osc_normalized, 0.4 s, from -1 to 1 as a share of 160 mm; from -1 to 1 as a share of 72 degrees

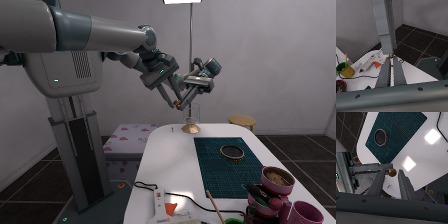R 499 260 1088, 0 53 -85, -22 -83 -51, 35. L 500 288 1058, 1 -85 -53, -100 0 -1, 8. Camera 925 -165 1272, -69 62 -36, 68 74 -3

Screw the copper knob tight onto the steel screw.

[0.000, -0.003, -0.001, -0.002, -0.345, 0.559, 0.45, 0.000, 0.000, 0.000, 0.000, 0.000, 0.000, 1.00]
